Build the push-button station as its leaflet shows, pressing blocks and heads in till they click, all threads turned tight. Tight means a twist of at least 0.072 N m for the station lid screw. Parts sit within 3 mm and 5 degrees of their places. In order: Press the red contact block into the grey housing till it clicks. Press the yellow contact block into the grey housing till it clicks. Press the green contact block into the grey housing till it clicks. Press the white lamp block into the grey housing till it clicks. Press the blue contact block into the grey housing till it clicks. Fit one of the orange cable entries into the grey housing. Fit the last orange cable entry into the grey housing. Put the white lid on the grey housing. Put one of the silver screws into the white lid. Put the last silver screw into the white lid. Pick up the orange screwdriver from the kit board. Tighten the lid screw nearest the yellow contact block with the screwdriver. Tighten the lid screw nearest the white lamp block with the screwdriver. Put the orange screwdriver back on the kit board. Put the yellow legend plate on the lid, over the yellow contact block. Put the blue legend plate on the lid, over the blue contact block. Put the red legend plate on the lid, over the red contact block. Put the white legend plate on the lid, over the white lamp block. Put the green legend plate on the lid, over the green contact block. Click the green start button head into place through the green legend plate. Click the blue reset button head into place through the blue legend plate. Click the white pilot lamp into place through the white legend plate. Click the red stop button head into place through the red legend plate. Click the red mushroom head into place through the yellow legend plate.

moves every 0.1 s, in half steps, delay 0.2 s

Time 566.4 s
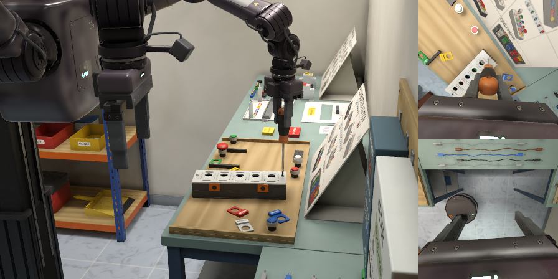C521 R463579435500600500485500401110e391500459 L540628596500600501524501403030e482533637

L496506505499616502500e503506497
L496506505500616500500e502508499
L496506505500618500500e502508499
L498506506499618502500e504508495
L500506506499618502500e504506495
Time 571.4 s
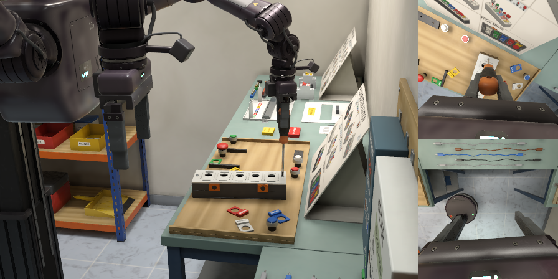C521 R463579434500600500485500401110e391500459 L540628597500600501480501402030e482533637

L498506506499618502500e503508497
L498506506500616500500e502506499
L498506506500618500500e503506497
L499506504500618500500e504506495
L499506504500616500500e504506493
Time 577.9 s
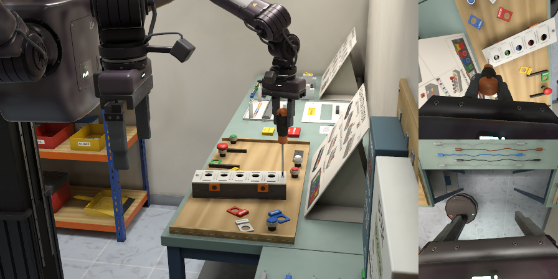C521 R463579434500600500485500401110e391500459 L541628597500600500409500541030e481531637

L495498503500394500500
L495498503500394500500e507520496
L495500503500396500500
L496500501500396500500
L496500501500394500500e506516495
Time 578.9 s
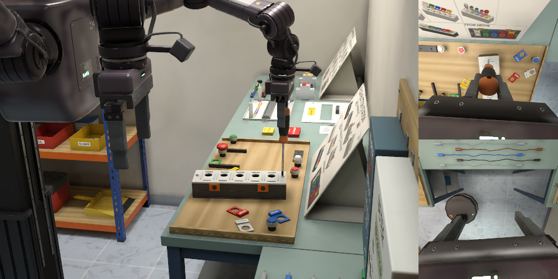C521 R463579434500600500485500401110e390500459 L540628597500600501502501400030e483538640

L498500499500396500500
L498502499500394500500e503504490
L498506501500400500500
L498506501499438502500
hold
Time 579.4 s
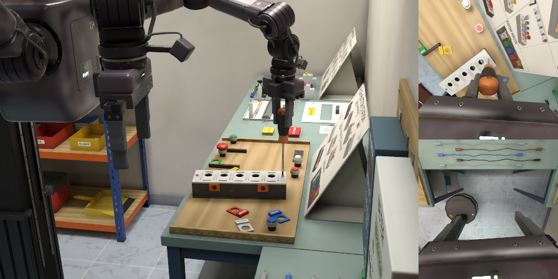C521 R463579435500600500485500401110e390500459 L540628596500600501578501438030e483539639

hold
hold
L494504505498546499500
L494506507498592499500e498482493
L496506507499608502500
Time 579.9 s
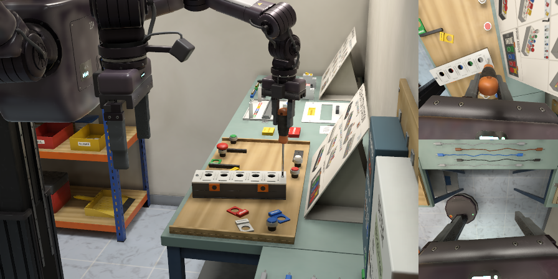C521 R463579434500600500485500401110e390500459 L540628596499600500576501435030e483539639

L496506505500608500500
L496506505502608501500
L498506506502608501500
L498506508500610500500e501500496
L498506508500610500500e502508499
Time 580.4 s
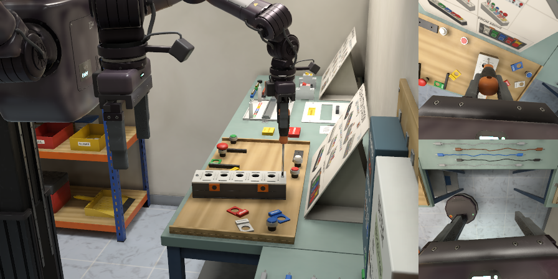C521 R463579434500600500485500401110e391500459 L540628597500600501476500403030e482533637

L500506508500610500500e503508497
L500506506502610501500e504508495
L500506506502608501500
L500506506502608501500e504508493
L500506506501610498500e504514499
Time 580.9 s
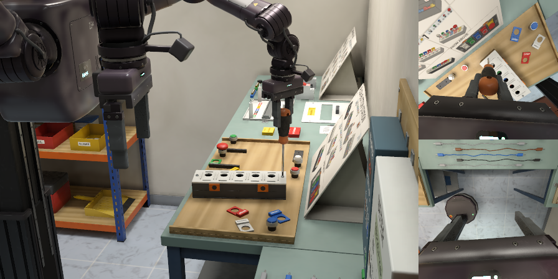C521 R463579435500600500485500401110e391500459 L541628597500600500408500460030e482533638

L500506506501610498500
L501506504501608498500
L501506502502600499500
L499500502502562499500
L499496504502512499500
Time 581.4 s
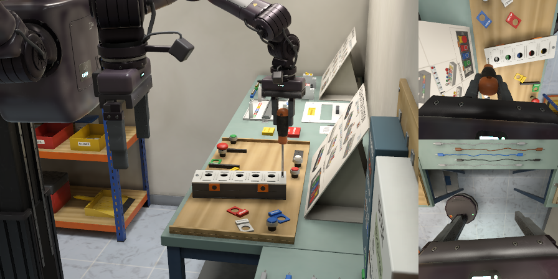C521 R463579435500600500485500401110e391500459 L541628597500600499419500559030e481531637

L498496506500456500500
L496496505500416500500
L494498505501398498500
L494498505501394498500
L495498503501394498500
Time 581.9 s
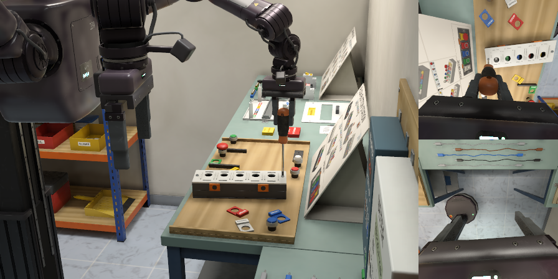C521 R463579435500600500485500401110e390500459 L541628598500600501400500502031e482533638

L496500501500396500500
L496500501500396500500
L495498503500394500500e504506495
L495498503498394499500
L494498500500394500500e503500490
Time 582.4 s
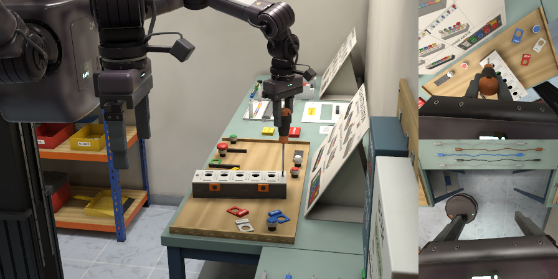C521 R463579434500600500485500401110e390500459 L540628597500600501445501417030e483538640

L494500500500396500500e504500487
L496498499500396500500e504500485
L498500499500394500500e503504490
L498500499500394500500e503504490
L498498499500394500500e503502490
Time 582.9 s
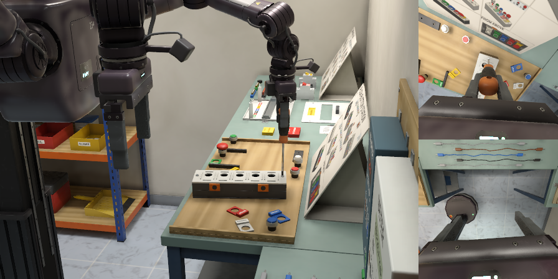C521 R463579434500600500485500401110e390500459 L540628597500600501541501409030e483538640

L498500501498402499500e502500494
L498502501498440499500
L496506501499486502500
L496506501499542502500
L495508503498586501500
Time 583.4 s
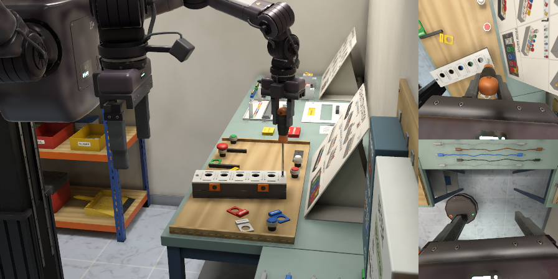C521 R463579435500600500485500401110e390500459 L540628597500600501583501444030e483538639

L494512505498606501500
L494514505499610502500
L497518503499610502500
L498522506499608502500e504508493
L498524506499596502500e504516499
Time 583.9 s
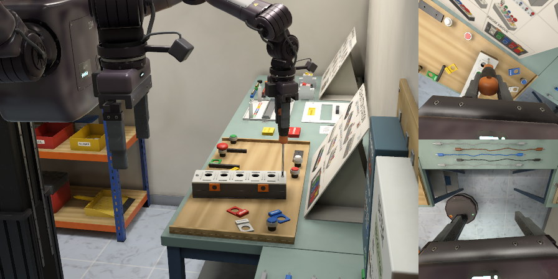C521 R463579434500600500485500401110e391500459 L540628597500600501506501400031e482534637

L498528506498582501500e504516501
L498528506498574501500e504514499
L498528506499574502500e504516501
L498528506499574502500e504514501
L498526506499570502500e501510502
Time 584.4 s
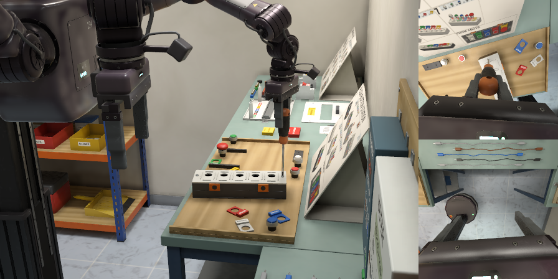C521 R462579434500600500485500401110e391500459 L540628597500600501434501425031e482534637

L498518506498544499500e503512505
L496508505498518499500e502512509
L497506503500508500500
L497506503500508500500
hold
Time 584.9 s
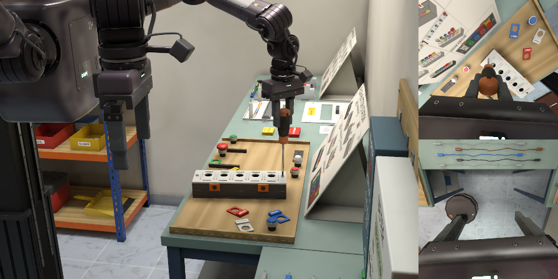C521 R463579435500600500485500401110e391500459 L541628597500600501412500452031e482535638

L497506503498504499500
hold
hold
L497516503500510500500
L498526506500520500500
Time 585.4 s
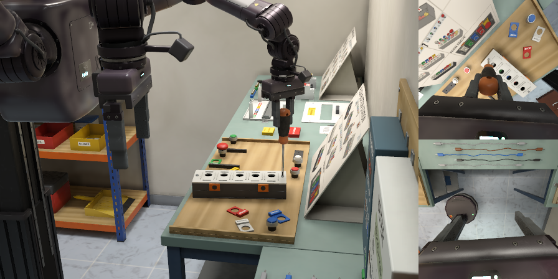C521 R463579435500600500485500401110e391500459 L541628597500600501411500454030e482535638

L498528506500536500500
L500526506500544500500
L500518506500530500500e503514503
L500508506500512500500e502514507
L498506506500508500500e501508504
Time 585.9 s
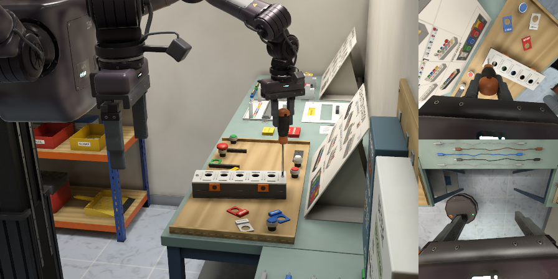C521 R462579434500600500485500401110e391500459 L541628597501600501402501479031e482534638

L498506506500510500500
hold
hold
hold
hold
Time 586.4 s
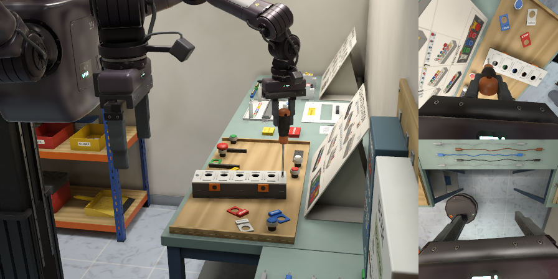C521 R463579434500600500485500401110e391500459 L541628598500600500401500484031e482535638

L498516506500510500500
L498526506500522500500
L497528503501536498500
L499526504500544500500
L501518504500530500500e504514501
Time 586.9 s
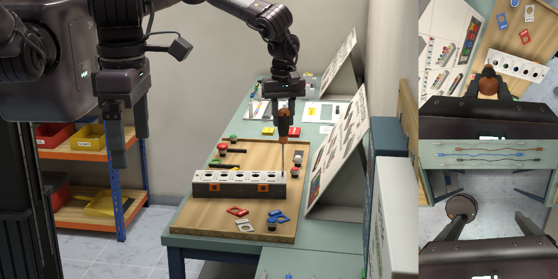C521 R462578434500600500485500401110e391500459 L541628598501600500400501499031e482534638

L501508504500512500500e502514507
L500506506500508500500e501508504
L498506506500510500500
hold
hold
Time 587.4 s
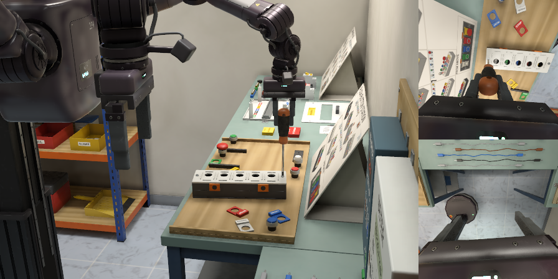C521 R463579435500600500485500401110e391500459 L541628598499600500401499515031e482535638

hold
hold
L499516504500510500500
L499526504500522500500
L499528504501536498500
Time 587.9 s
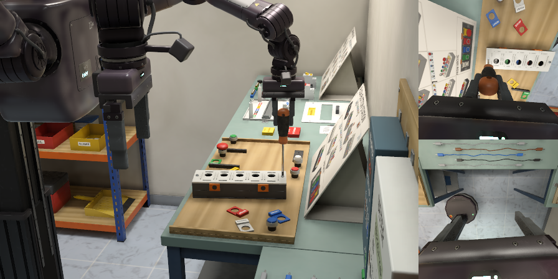C521 R463579434500600500485500401110e391500459 L541628598500600500402500518031e482534638

L499526504500544500500
L500518506500530500500
L500508506500514500500
L498506506500508500500
L496506505501510498500
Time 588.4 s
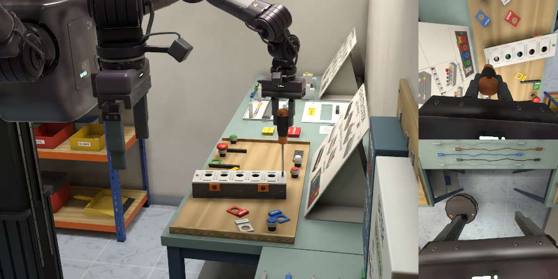C521 R463579434500600500485500401110e391500459 L541628597500600500409500542030e482533637

hold
L497506503
L499506504
L499506504500502500500
hold
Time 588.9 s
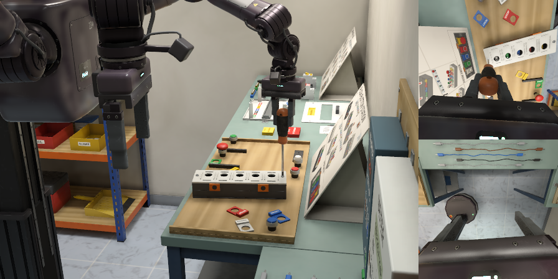C521 R463579434500600500485500401110e391500459 L541628597500600500411500546030e482533637

L499500504500498500500
L496496505501488498500
L496496505501448498500
L494496505500408500500
L495498503500390500500
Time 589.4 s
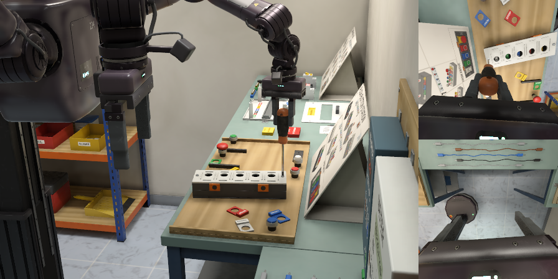C521 R463579434500600500485500401110e390500459 L541628598500600501402500519031e482533639

L493498502500386500500
L494498500498386499500e504516501
L494498500498386499500e503508497
L494498498500386500500e503502490
L494500498500386500500e505508491
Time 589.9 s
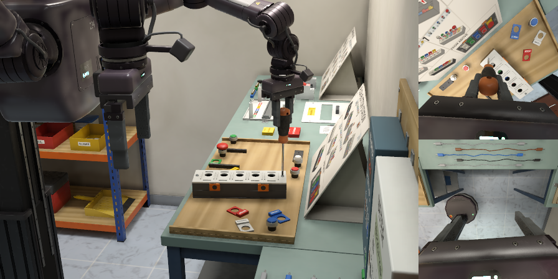C521 R463579435500600500485500401110e390500459 L540628598500600501429501430030e482538641

L496500499498386499500e505504489
L496500499498386499500e503500490
L496500499498386499500e505506491
L498500499498386501500e505506489
L498500499498384501500e505508491
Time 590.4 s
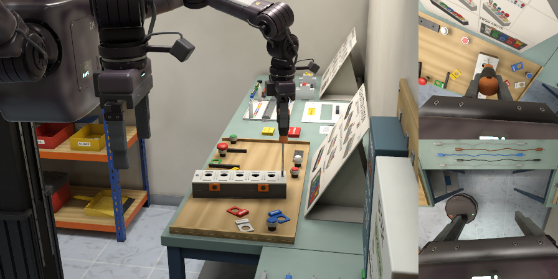C521 R463579435500600500485500401110e390500459 L540628597500600501529501404030e483538640

L498500499500384500500e503502490
L500500500500386500500e503504490
L500498500498386499500e505506491
L500498500498386499500e502502494
L501498502498386499500e501502496
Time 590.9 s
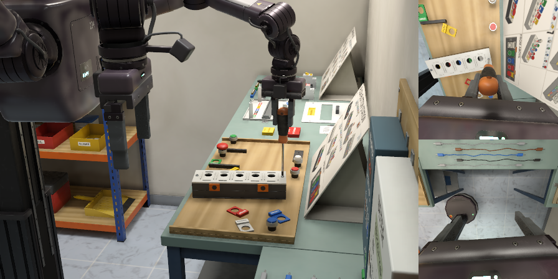C521 R463579434500600500485500401110e390500459 L541628596499600500600501493030e483539639

L501498504500386500500e502502492
L501500504500384500500e504508493
L499500504500386500500e501504496
L499500504501394498500
L499502504501434498500
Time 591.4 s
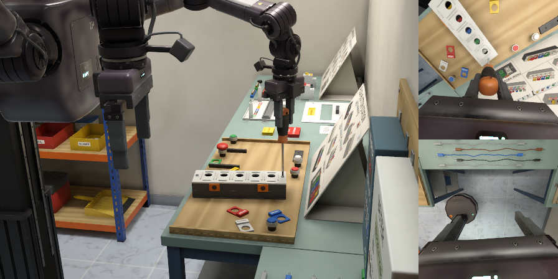C521 R463579434500600500485500401110e390500459 L541628596499600499554501584030e483539639

L499506504
L499508504498508499500
L499510504498524499500
L499518502499526498500
L499528502501526498500e502502492
